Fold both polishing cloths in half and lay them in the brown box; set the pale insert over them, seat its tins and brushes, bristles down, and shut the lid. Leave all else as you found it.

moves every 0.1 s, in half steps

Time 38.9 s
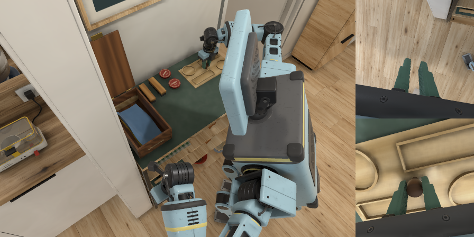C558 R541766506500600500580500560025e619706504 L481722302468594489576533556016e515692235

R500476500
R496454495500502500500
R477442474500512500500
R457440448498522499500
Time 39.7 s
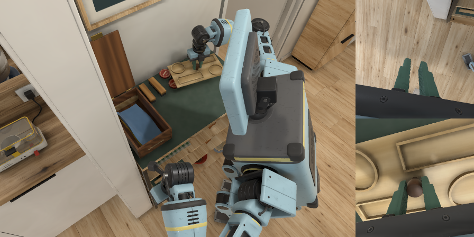C558 R524748485500600501595499532025e600703507 L481723302468594489576533556016e515691235

R434468418500534500500e407484496
R433466420499534502500e406482487
R433468420499534502500e407482483
R434470418499534502500e404480476
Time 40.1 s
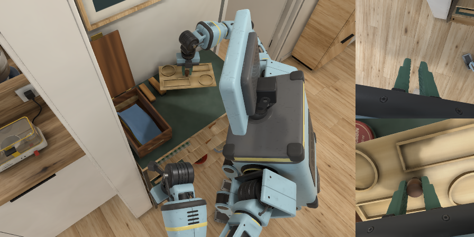C558 R509742467500600501600500506025e578699504 L481722302467594489576533556016e515691235

R434468418498532499500e409476467
R433466420500532500500e407474460
R433468420499534502500e412474454
R433470420499534502500e418472449
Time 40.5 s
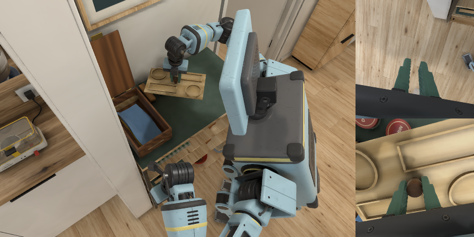C558 R496735452501600501599500484025e558694496 L481722302467594489576533556016e515691235

R433468420499534502500
R434468418500534500500
R434468418500534500500
R433472420499534502500
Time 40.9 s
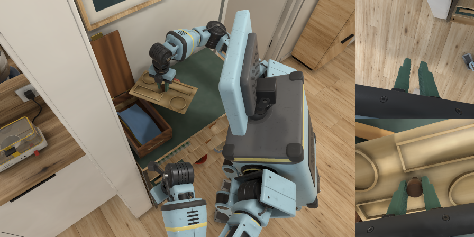C558 R479728431501600500589499455025e540688481 L481722302468594489576533556016e515692235

R430476420500534503500
R426484422502534501500
R423500427500536500500
R420518433499536502500
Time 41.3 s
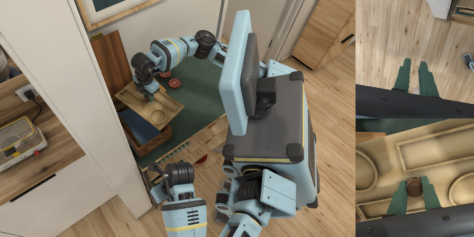C558 R463726415501600500574499433025e526685461 L481722302468594489576533556016e515692235

R423542445500532503500
R431560459500528503500
R452562477500520500500
R475550490500510500500
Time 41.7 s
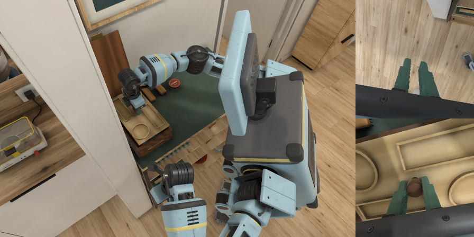C558 R451738406501600500560500420025e518691443 L481722302468594489576533556016e515692235

R490530500
R499510502
hold
hold
hold
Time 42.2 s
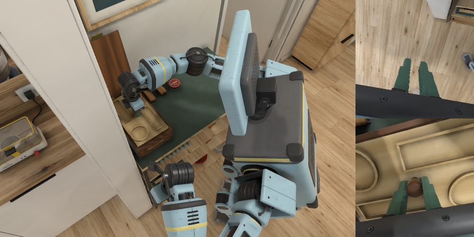C558 R450741406500600501560500420025e518693443 L481722302468594490576533556016e515692235

R499502504
R499504507500498500500
R501508506
R502508501
